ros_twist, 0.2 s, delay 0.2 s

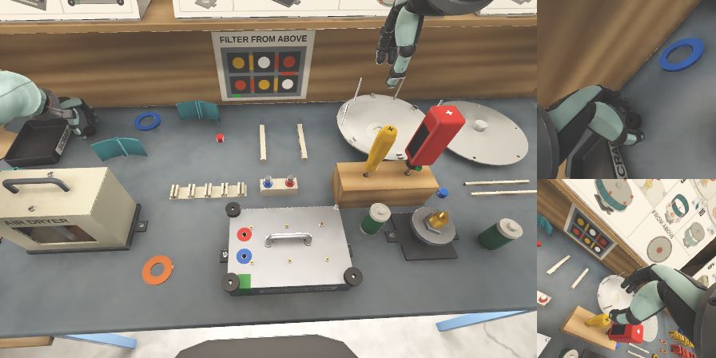R 461 -179 1153, 0 0 -100, 98 -18 0, 41, tips 12 13 104, 20 66 105, 6 66 105. L 671 432 871, 0 0 -100, -100 0 0, 42, tips 12 -12 105, 20 -67 105, 5 -67 105. Base. Head -3 46. Camera 145 -3 1347, 59 -3 -81, -5 -100 1

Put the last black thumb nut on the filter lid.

right_twist: {linear: {x: 0.000, y: 0.000, z: 0.000}, angular: {x: 0.00, y: 0.00, z: 0.00}}
right_gripper: {position: 0.041}
right_thumb: {thumb_x: 0.000, thumb_y: 0.000, thumb_z: 0.000}
right_index: {index_x: 0.000, index_y: 0.000, index_z: 0.000}
right_middle: {middle_x: 0.000, middle_y: 0.000, middle_z: 0.000}
left_twist: {linear: {x: 0.000, y: 0.000, z: 0.000}, angular: {x: 0.00, y: 0.00, z: 0.00}}
left_gripper: {position: 0.039}
left_thumb: {thumb_x: 0.001, thumb_y: -0.016, thumb_z: 0.000}
left_index: {index_x: 0.000, index_y: 0.007, index_z: 0.000}
left_middle: {middle_x: 0.003, middle_y: 0.015, middle_z: 0.000}
cmd_vel: {linear: {x: 0.000, y: 0.000}, angular: {z: 0.00}}
head: {pan: 0.00, tilt: 0.00}
